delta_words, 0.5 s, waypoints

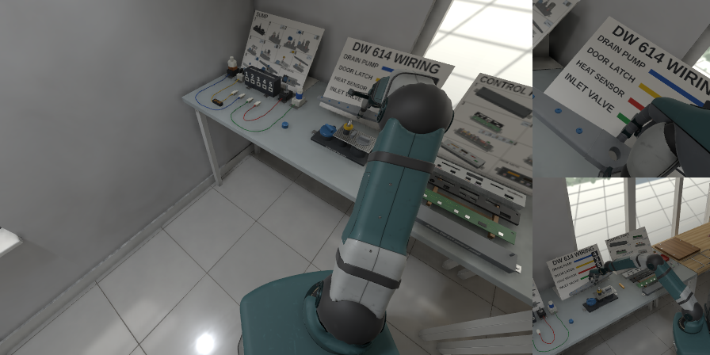R 379 540 763, -8 96 26, 54 -18 82, 23, tips 15 20 124, 15 71 125, 6 44 67. Base. Camera 657, 0 78 62, 100 0 0

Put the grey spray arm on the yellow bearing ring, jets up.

R left 58 up 44 near 69 tipnear 8 ccw 1 tipleft 5 close 15t501513498i501487497m500501497 B500500500
